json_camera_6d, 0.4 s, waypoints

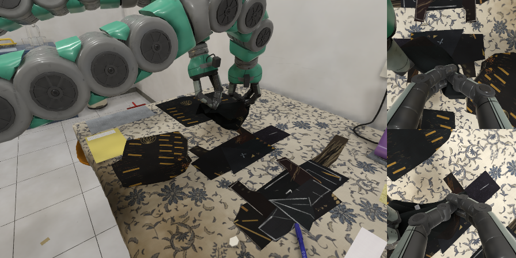R 156 -92 686, 12 57 81, 99 -5 -11, 0, tips 0 2 142, 12 0 146, -12 11 145. L 57 -76 659, 27 93 23, -85 35 -40, 0, tips 0 -1 143, 12 1 146, -12 -9 145. Camera 1180, -1 -86 -52
{"right": {"position": [0.156, -0.092, 0.686], "rotation": [0.022, -0.818, 0.574, 0.993, -0.049, -0.108], "gripper": 0.000, "thumb": [0.000, 0.002, 0.142], "index": [0.012, 0.000, 0.146], "middle": [-0.012, 0.011, 0.145]}, "left": {"position": [0.057, -0.076, 0.659], "rotation": [0.458, 0.089, -0.884, -0.846, 0.347, -0.404], "gripper": 0.000, "thumb": [0.000, -0.001, 0.143], "index": [0.012, 0.001, 0.146], "middle": [-0.012, -0.009, 0.145]}}

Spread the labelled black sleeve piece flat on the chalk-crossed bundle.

{"right": {"position": [0.156, -0.092, 0.686], "rotation": [0.022, -0.818, 0.575, 0.993, -0.049, -0.108], "gripper": 0.000, "thumb": [0.000, 0.018, 0.131], "index": [0.012, -0.018, 0.136], "middle": [-0.012, 0.000, 0.139]}, "left": {"position": [0.057, -0.076, 0.659], "rotation": [0.458, 0.089, -0.884, -0.847, 0.347, -0.404], "gripper": 0.000, "thumb": [0.000, -0.019, 0.131], "index": [0.012, 0.018, 0.136], "middle": [-0.012, 0.004, 0.139]}}
